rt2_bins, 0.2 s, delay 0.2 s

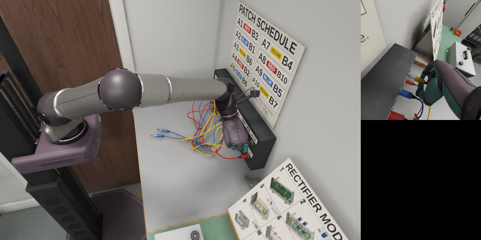R 673 -167 193, 27 13 -95, -4 -99 -15, 1, tips 17 36 106, 19 58 107, 7 45 62, -10 42 56, -22 42 51. Base. Camera 346 -641 836, 15 71 -69, 98 -22 -1

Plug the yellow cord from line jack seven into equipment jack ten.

0 128 128 129 128 128 128 255 128 128 128 128 128 128 128 128 128 128 128 128 128 128 128 128 128 128
